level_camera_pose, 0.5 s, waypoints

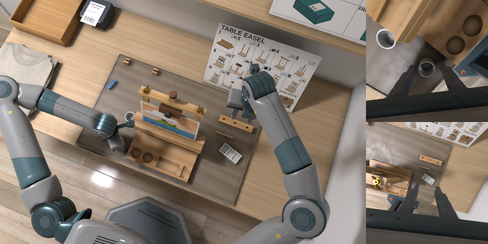R 196 1089 336, 0 100 0, 97 0 -24, 44. L -275 1416 327, 0 100 0, 42 0 -91, 68. Camera 1455, 0 96 28, 100 0 0
R549772334500600500597500476044 L431854332500600500542500409068

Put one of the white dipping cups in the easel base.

L431855332500600500542500409029
